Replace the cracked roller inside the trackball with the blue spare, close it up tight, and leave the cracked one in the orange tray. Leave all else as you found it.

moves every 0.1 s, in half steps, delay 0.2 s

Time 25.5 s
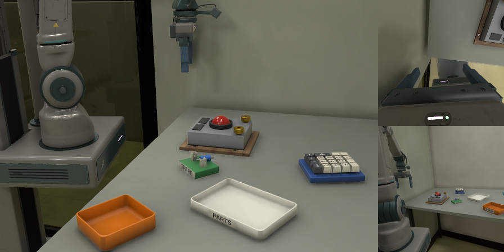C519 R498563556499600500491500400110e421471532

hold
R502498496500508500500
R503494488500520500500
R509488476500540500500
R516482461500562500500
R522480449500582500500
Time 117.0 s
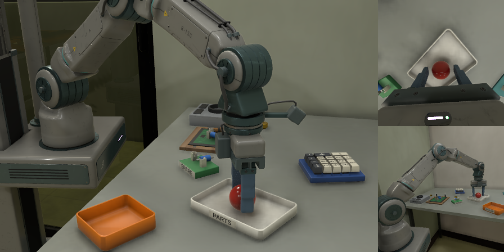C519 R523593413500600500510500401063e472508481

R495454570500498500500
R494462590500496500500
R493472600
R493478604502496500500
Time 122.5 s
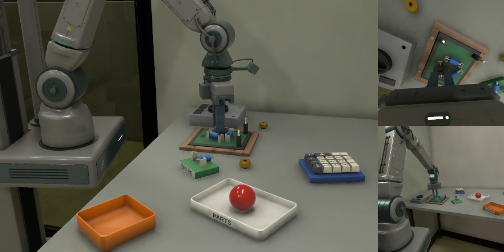C519 R518592501500600500521500402012e452478525

R482434463500504500500
R471452441500506500500
R464470424500508500500
R458484412500510500500
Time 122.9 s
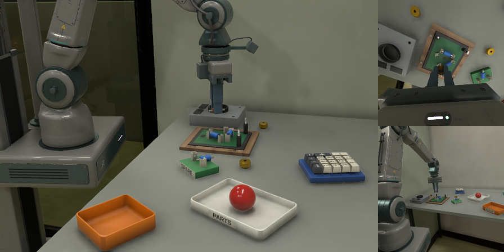C519 R516579499500600500520500402012e444475525

R453494406500510502500
R453500402500510502500
R453502402500510500500
R453502404500510500500
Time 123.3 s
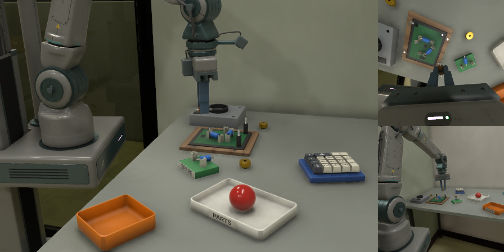C519 R507573479500600500513500401012e440475521

R453502404500512500500
R455504404498512500500
R453506402498510500500
R453508404500510500500
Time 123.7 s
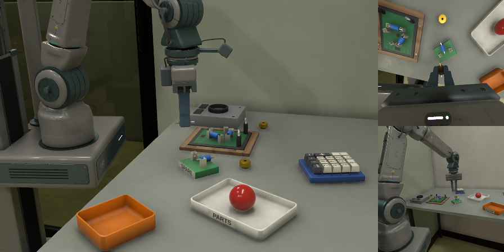C519 R496574458500600501505501400012e442476515

R453508402500510500500
R455508404498510500500
R453510404498510500500
R453512404500510500500
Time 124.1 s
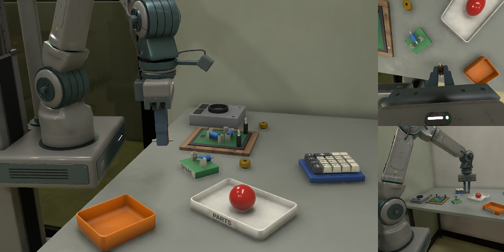C519 R487575439500600501498501400012e445479505

R455516406500510500500
R458520412498510500500
R464522426498510500500
R473524443
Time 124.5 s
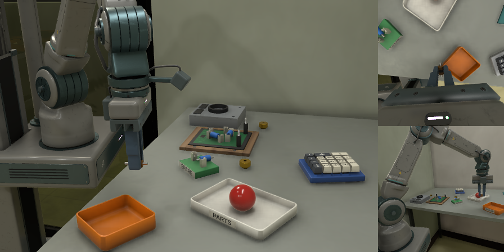C519 R477578418500600501490501400012e449485492

R484522465500504500500
R493516484
R498508496
hold
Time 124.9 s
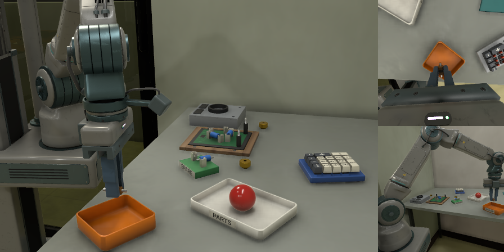C519 R469583403500600501484501401012e450491482

hold
hold
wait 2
R502508498
R502518498e512508497
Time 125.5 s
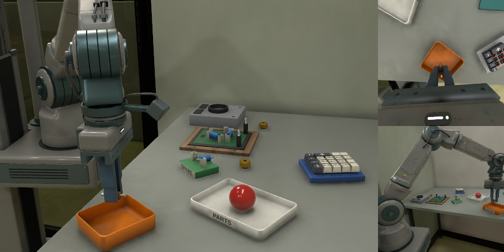C519 R469584402500600500484500401012e450492482

R502530496
R502536498
R500540498
R500536498
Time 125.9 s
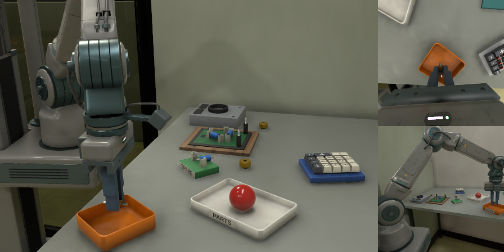C519 R469589402500600500484500401012e452493481

R500528498
R500518500
R500508500
R502504500
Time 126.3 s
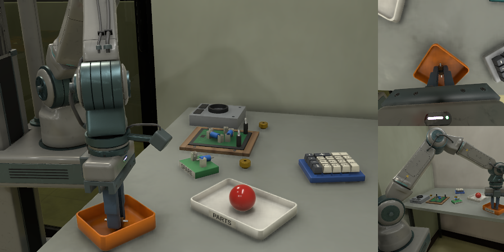C519 R469596401500600500484501401012e454496478

hold
hold
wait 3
R500502500500500500512
hold
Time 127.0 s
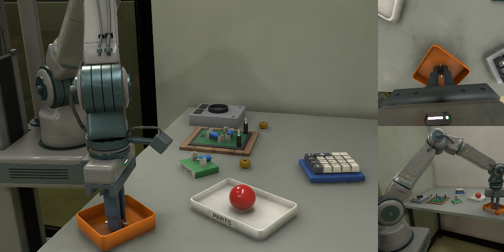C519 R470597401500600500484500401012e454497478

R500500500
hold
R500492500
R500484500
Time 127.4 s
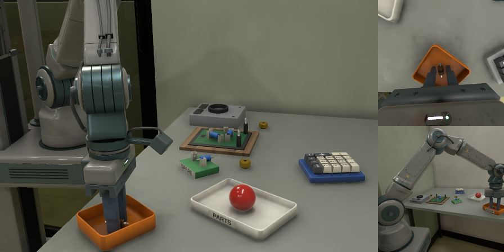C519 R470597401500600500484500401024e454497478

R502468508500498500500
R509452518500496500500
R520444533500492500500
R532444548500488500500
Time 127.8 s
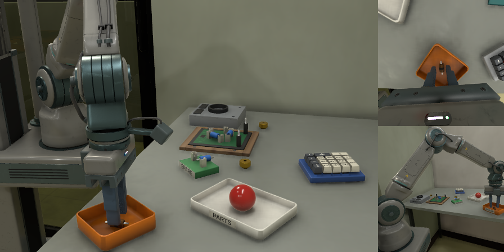C519 R470594402500600500484500401024e453495479

R541452564500486500500
R548466576500484500500
R552476582500482502500
R556482583500484500500
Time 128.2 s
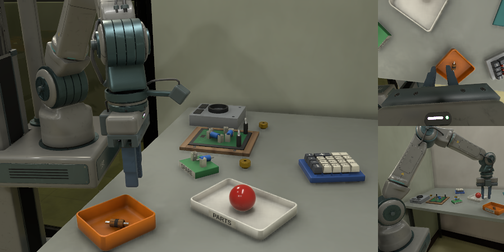C519 R478581414500600500494500400024e451488489

R556486583500484500500
R554488583502482500500
R554490583502482500500
R554494583500484500500
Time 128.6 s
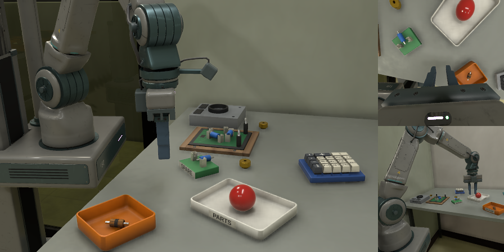C519 R488578430500600499505499400024e450482501

R554498581500484500500
R550506578500484500500
R541512564500486500500
R532516546502490500500
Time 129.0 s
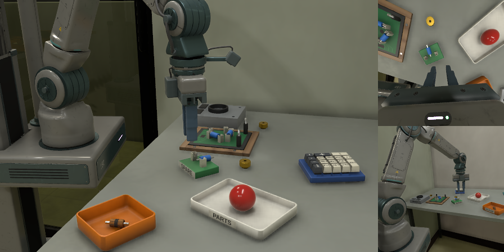C519 R502576450500600500520500402024e449479509

R519516529502494500500
R509514514
R502508504
hold
